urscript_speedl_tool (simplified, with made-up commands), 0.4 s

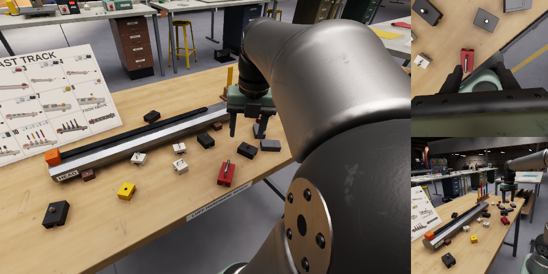R 106 333 402, 1 100 0, 99 -1 -12, 60. Base. Head -30 41. Camera 1329, 0 66 76, 100 0 0

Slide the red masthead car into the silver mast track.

speedl(in_tool([-0.076, -0.089, 0.131, 0.00, 0.01, 0.43]), a=5)
rq_move(115)
set_base([0.000, 0.000, 0.000])
set_head([0.00, 0.00])
